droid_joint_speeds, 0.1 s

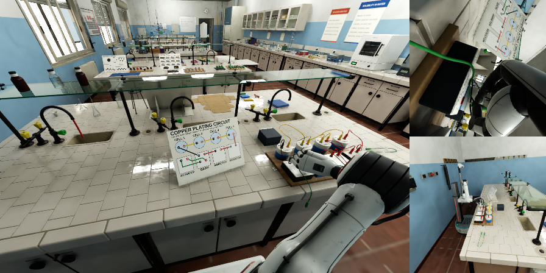R joints 68 41 90 54 94 125, 554 -504 1000, 89 -31 -33, 35 94 5, 0, tips 24 52 155, 26 78 157, 9 64 90, -15 61 80, -31 59 73. Torso joints 516. Base. Camera 27 138 1599, 80 -15 -58, -18 -98 0

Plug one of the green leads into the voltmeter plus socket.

[0.01, 0.03, -0.03, -0.01, 0.01, -0.01, 1.00, 0.000, 0.000, 0.000, 0.000, 0.000, 0.000, 0.000, 0.000, 0.000, 0.000, 0.000, 0.000, 0.000, 0.000, 0.000, 0.000, 0.000, 0.000, 0.00]
